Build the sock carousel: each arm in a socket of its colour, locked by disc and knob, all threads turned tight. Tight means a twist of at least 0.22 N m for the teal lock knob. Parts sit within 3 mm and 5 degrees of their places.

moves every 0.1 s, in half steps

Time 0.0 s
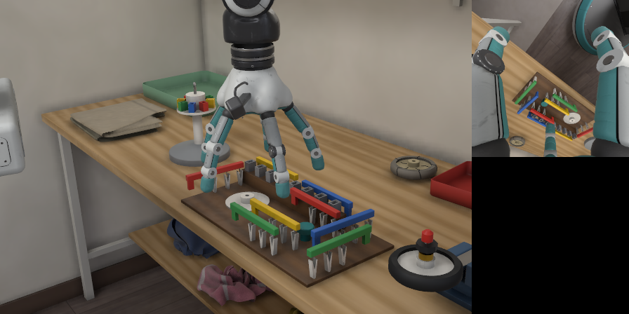C522 R502587456500600500464500593158t500410647i585472647m553573647r447573647l415472647e423461467

R498498499
Ri502499499l498499499
Ri510497495l490497495
Ri519494489l481494489
Ri518494489l482494489
Ri516495489l484495489
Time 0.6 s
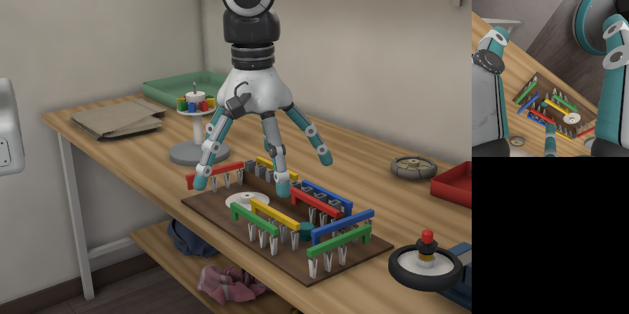C522 R502587456500600500464500593158t500410647i600467639m553573647r447573647l400467639e423461467

Ri512496490l488496490
hold
Ri505499496l495499496
hold
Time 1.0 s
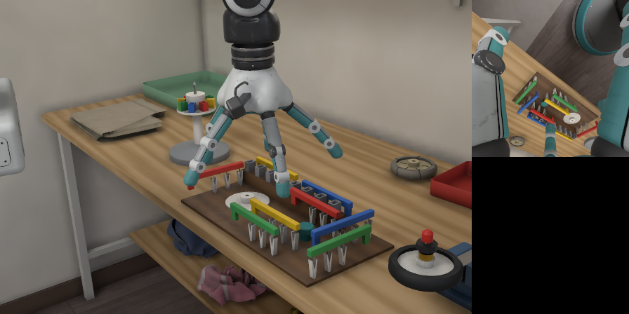C522 R502587456500600500464500593158t500410647i612464629m553573647r447573647l388464629e423461467

R499492497t500504500i501500500m498497500r502497500l499500500
R499482496t500507500m496494500r504494500
R511478485500498500500t500510500m494492500r506492500
R526482471500496500500t500511500m494491500r506491500
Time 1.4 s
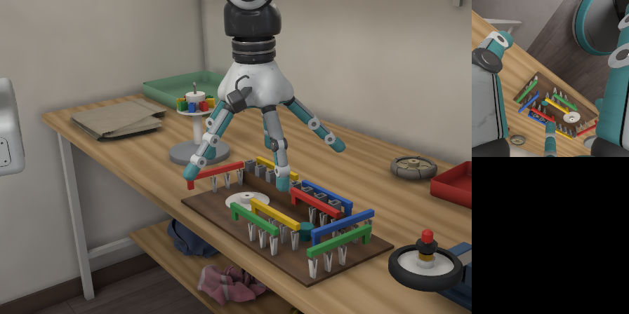C522 R504584455500600500464500593150t500417647i613464629m549567647r451567647l387464629e423460467

R543496451500490500500t500509500m494491500r506491500
R560512433500482500500t500507500m494491500r506491500
R569522424500478500500t500505500m493491500r507491500
R573526419501478498500t500505500m493491500r507491500
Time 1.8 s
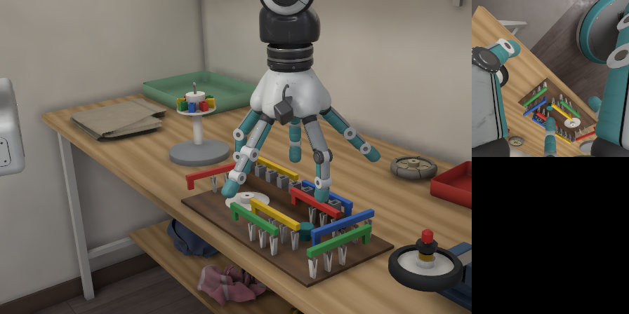C522 R516586442499600500453500588125t500427647i613464629m541556647r459556647l387464629e433467461

R569522424501480498500t500506500m493491500r507491500
R560514431498486499500t500507500m493491500r507491500
R544510449498492499500t500508500m493491500r507491500
R525508470t500508500m493491500r507491500
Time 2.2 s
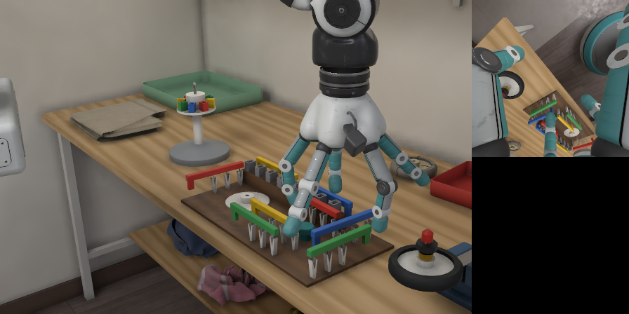C522 R530590427499600500443499582103t500435647i613464629m533546647r467546647l387464629e444478454

R511504487t500509500m493490500r507490500
Rt500509500m493490500r507490500
Rt500509500m493490500r507490500
Rt500509500m493490500r507490500
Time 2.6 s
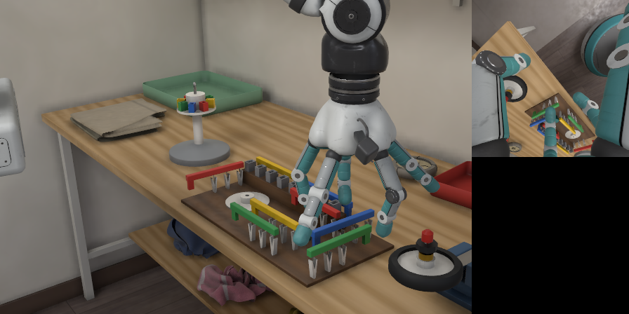C522 R531591425499600500443500582077t500446647i613464629m525535647r475535647l387464629e446480453

Rt500510500m493490500r507490500
Rt500511500m493490500r507490500
Rt500511499m493490499r507490499
R497496501t500511499m493490499r507490499
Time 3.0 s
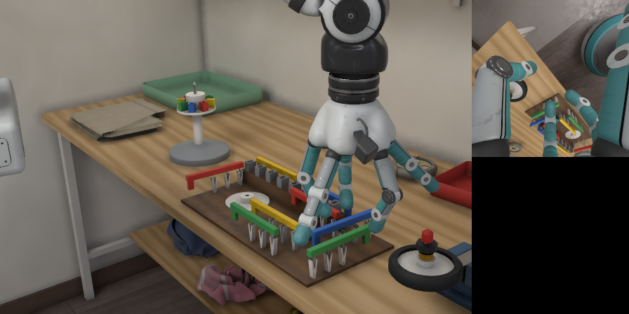C522 R531591426500600500443500582051t500459647i613464629m517524647r483524647l387464629e446480453

Rt500511500
R497496501t500512500m497496500r503496500
Rt500511500m497496500r503496500
Rt500511500
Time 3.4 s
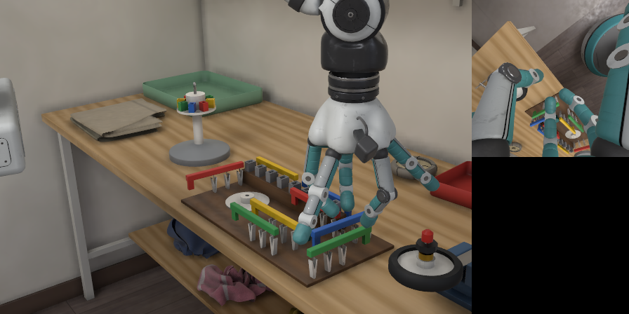C522 R531590426500600500443500582030t500472647i613464629m512517647r488517647l387464629e445480453

Rt500502499m499499499r501499499
Rt500508496i498500501m494493496r505493496l502500501 B501502500
Rt500502500i500499500m500499500r500499500l500499500 B504509500
Ri501500499m500500501r500500501l499500499 B508520500
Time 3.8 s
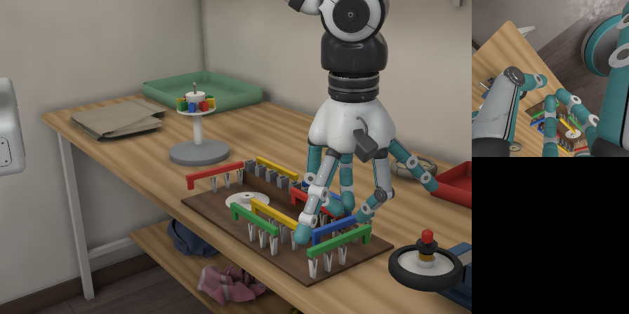C522 R531590427500600500443500582017t500480644i611464630m509512645r491512645l389464630e446480454

Rt500500502 B512531500
Rt500502499i500501500m499499499r501498499l500501500 B515541499
Rt500511494i496501504m494492495r506492495l504501504 B519548499
Rt500502500i500499500m501501500r500501500l500499500 B521554499
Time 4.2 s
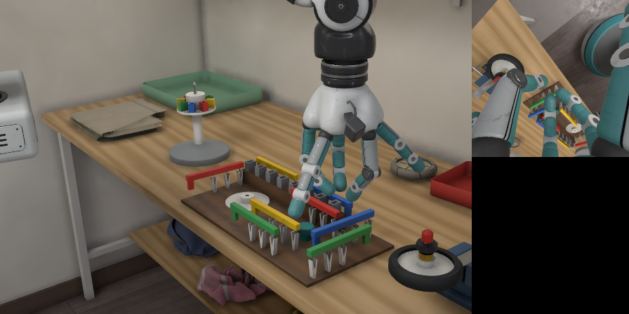C522 R531590445500600500443500582015t500483645i612464630m509512645r491512645l388464630e445480472

Rt500503499i499500501m499498499r501498499l501500501 B523558500
Rt500505498i497501502m497496498r503497498l503501502 B523561499
Rt500497502i501500499m502503502r498504502l499500499 B523560499
B523558499
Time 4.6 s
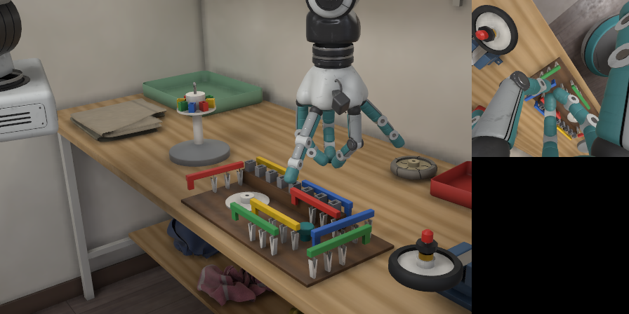C522 R531590473500600500444500583008t500488643i610464632m507509644r493509644l390464632e446480500

B521553500
B518547500
B515540500
B512531499
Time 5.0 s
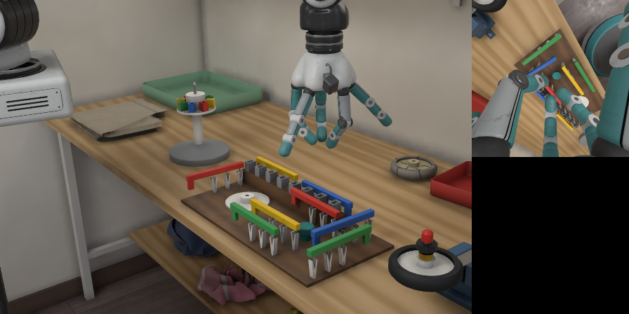C522 R532590496500600500444500583020t500482646i612464630m510514646r490515646l388464630e446480523

B508520499
B503509500
hold
hold
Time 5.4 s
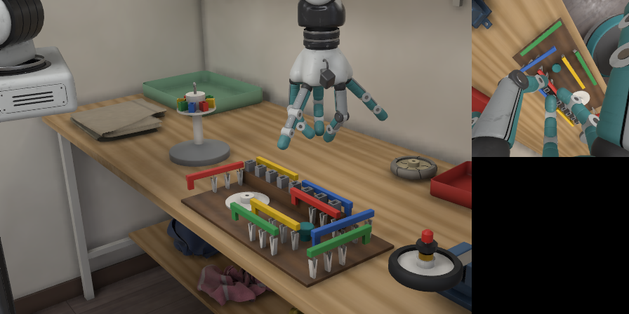C522 R532590501500600500444500583020t500482647i612464629m511514646r490515646l388464629e446480528

hold
hold
hold
hold
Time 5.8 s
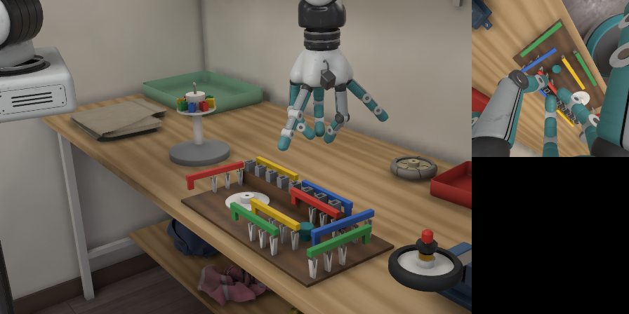C522 R532590501500600500444500583020t500482647i612464629m511514646r490515646l388464629e446480528

hold
hold
R507504498
R518514497501500498500
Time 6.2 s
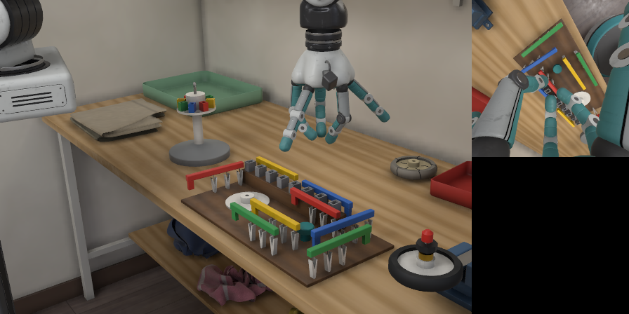C522 R533591500500600500444500583020t500482647i612464629m511514646r490515646l388464629e447481528

R533542496503500497500
R542570493506500496500
R547598490506500496500
R545610491506500494500
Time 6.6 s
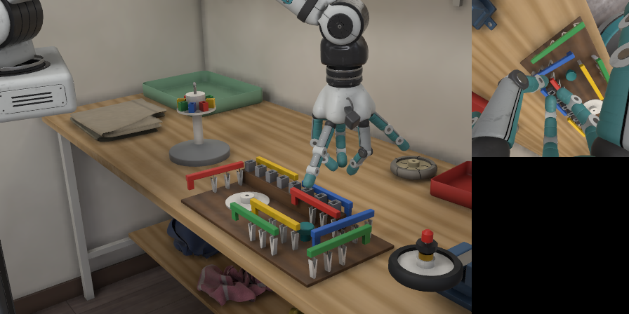C522 R543609499502600504444498583020t500482647i612464629m511514646r490515646l388464629e455493525

R538610493
R529596495501500496500
R518570497
R509540499
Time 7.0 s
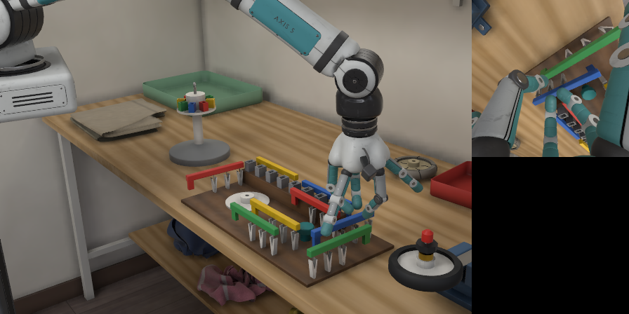C522 R549627498504600505444498582020t500482647i612464629m511514646r490515646l388464629e463511522

R503516499
hold
hold
hold
R497508501501500498500
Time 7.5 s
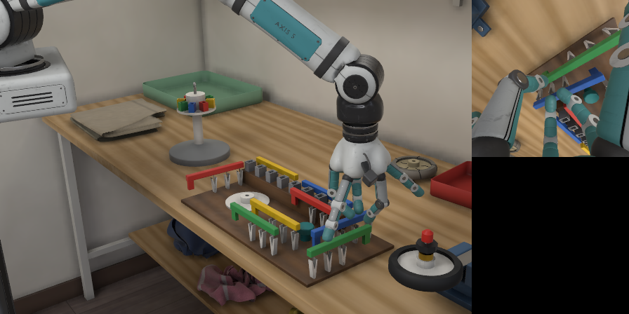C522 R549629498504600505444498583020t500482647i612464629m511514646r490515646l388464629e464513522

R497520501
R497526501
R499522502
R500518500
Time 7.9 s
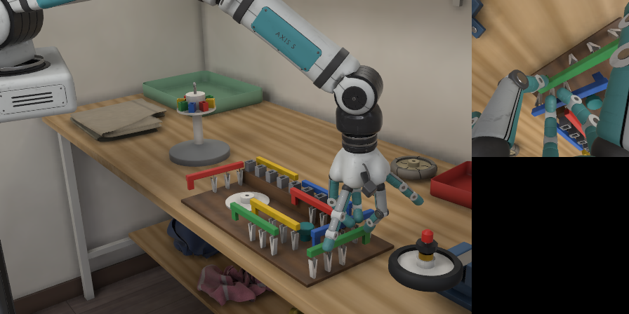C522 R549634498505600506443498582020t500482647i612464629m511514646r490515646l388464629e465516521

R501514496
hold
hold
R497496501
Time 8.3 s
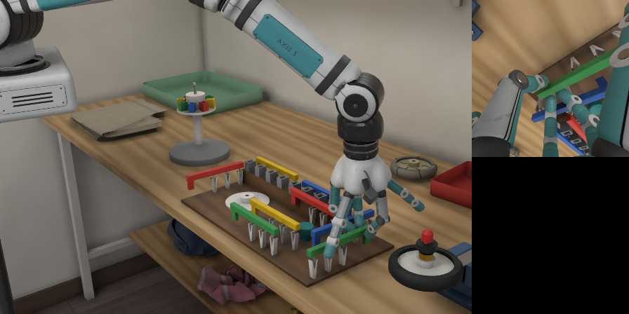C522 R550636497505600506443498582020t500482647i612464629m511514646r490515646l388464629e465518521

hold
Rt500502500m499499500r500499500
R497498501t500505500m497496500r502496500
R497500501
Rt500505500m497496500r503496500
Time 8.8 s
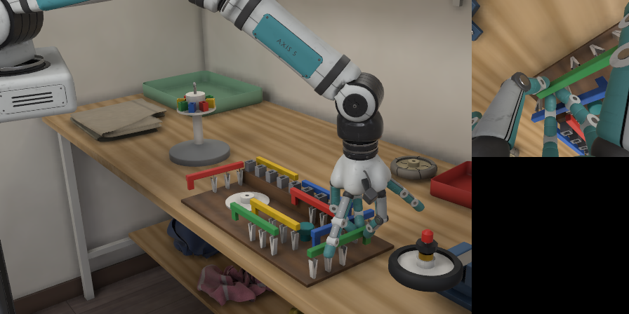C522 R550636497505600506444498582014t500485647i612464629m509512647r491513647l388464629e465518521

R497500501m499499500r503496500
Rt500500499r503496500
R498500499t500509494i498501502m495493495r505493495l502500502
R498502499t500518489i495502505m490486490r509487490l505502505
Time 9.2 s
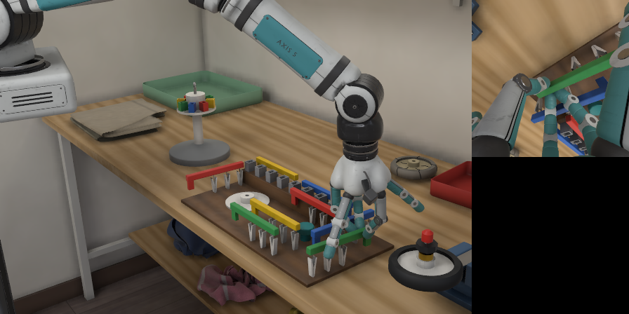C522 R550637497505600506443498582011t500486647i612464630m508511647r493510647l388463629e465519521

R497498501t500525483i494502505m487481485r512483485l506502505
R497484501t500523484i494502505m488482486l507502506
R497466501i494502505m489482487l506502505
R497440501t500522485i494502505r510484487l506502505
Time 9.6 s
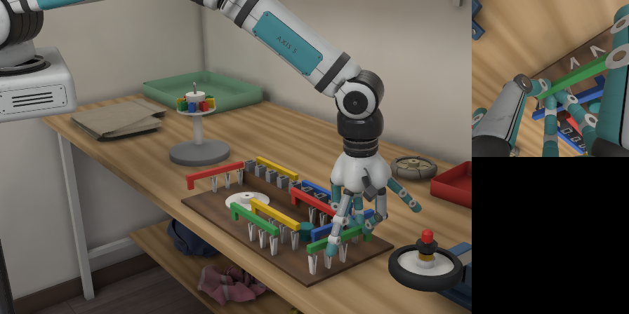C522 R550634497505600506444498582008t500488646i606466635m506510646r494510646l394466636e465516521

R492422504500502500500i494502505l506502504
R475416513500508500500
R453424527500516500500
R430432547500528500500m490482487l504501503
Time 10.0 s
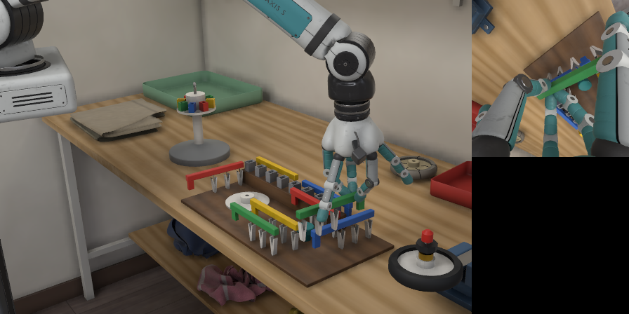C522 R545618500506600505449499586008t500488646i600468640m506510646r494510646l401468640e459500524

R413442562500538500500r510483487l506502503
R405452572499546502500l505502503
R405460579499552502500l501500500
R407466586499558502500l502501501
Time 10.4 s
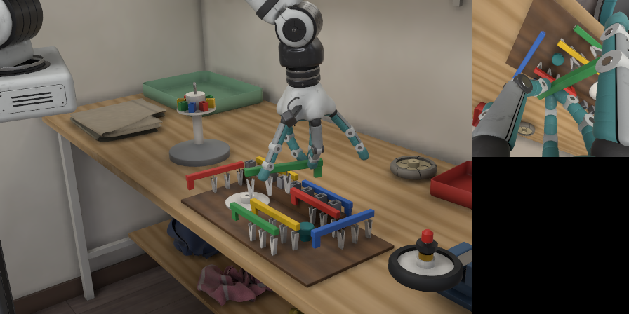C522 R526607515507600502480499598008t500488646i600468640m506510646r494510646l406469643e446478533

R410468589502564501500
R418472591502568501500
R424476593501568503500m490481486l503501501
R430480593501568503500
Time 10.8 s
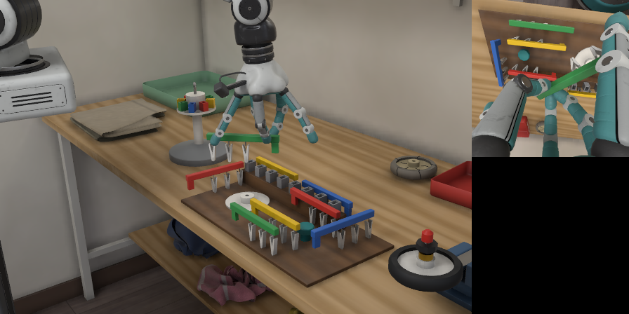C522 R507601535508600499530499595008t500488646i600468640m506510646r494510646l408470644e432465543

R435482590499568502500
R441482590499568502500r509483487l502501501
R445484592502568501500
R450486591502570501500
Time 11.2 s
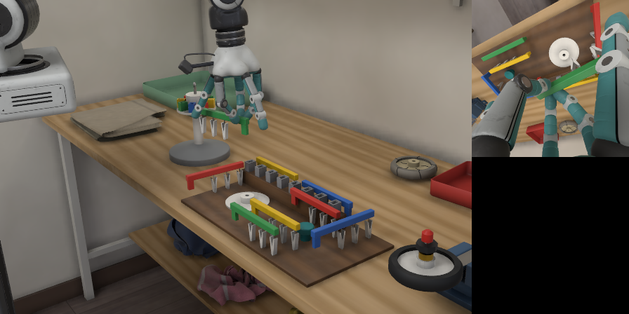C522 R494597555506600495573499569008t500488646i600468640m506510646r494510646l410471645e422460552

R453486592502570501500
R455488595502568501500
R459488600502570501500m491481486
R462490603502572501500
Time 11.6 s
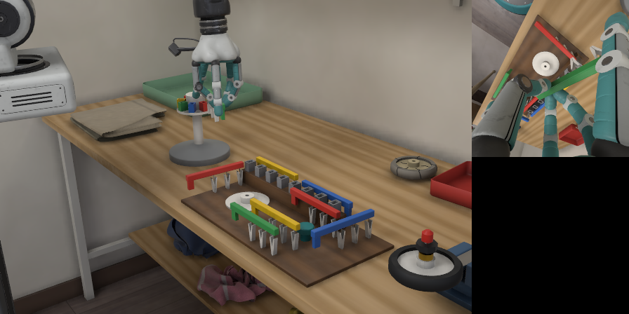C522 R485595576503600492597499523007t500488646i600468640m506510646r494510646l411471645e417458559

R466490611502572501500
R470492619502574501500
R473494622502574501500
R479496624504570501500
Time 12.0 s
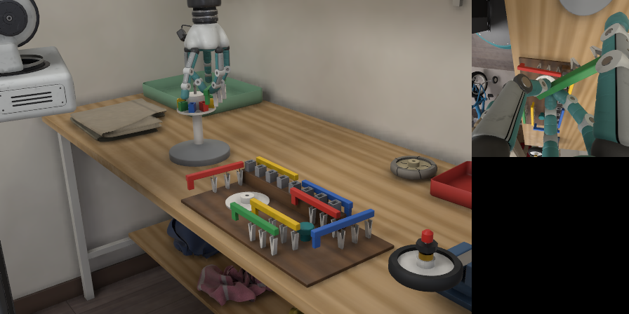C522 R478593602499600491595498469007t500488646i600468640m507510646r494510646l411471645e416460568

R485498625504566501500
R491500625502562501500
R497504625502556501500m492481487
R502510625502550501500
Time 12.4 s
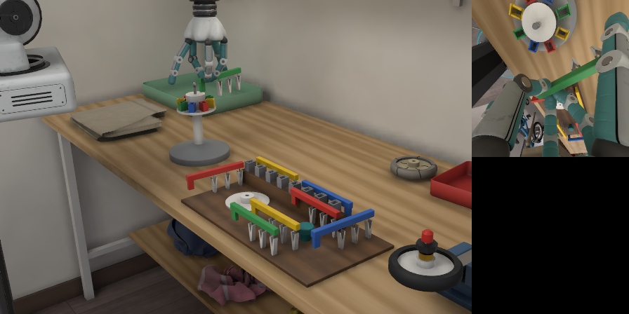C522 R475594629496600493571498429007t500488646i600468640m507510646r494510646l411471645e420466581

R507518614502538501500
R511526596503524499500
R510530566503512499500
R505528531
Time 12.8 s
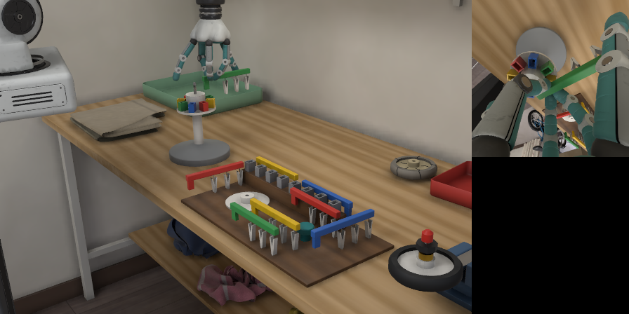C522 R477600651494600494555498416007t500488646i600468640m507510646r494510645l411471645e425476594

R502520507m492481487r508482488
hold
hold
hold
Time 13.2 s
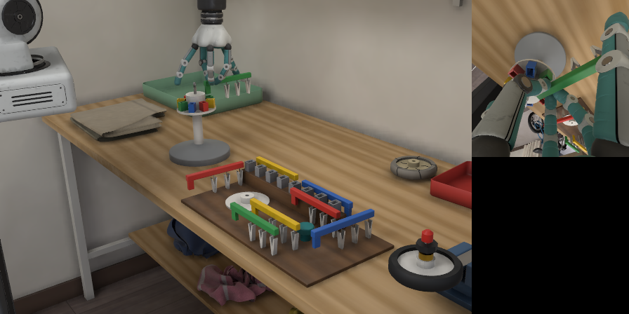C522 R477602652494600495555499416007t500488646i600468640m507510646r494509646l411471645e426478595

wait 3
R499498496
hold
R499498496
hold
hold
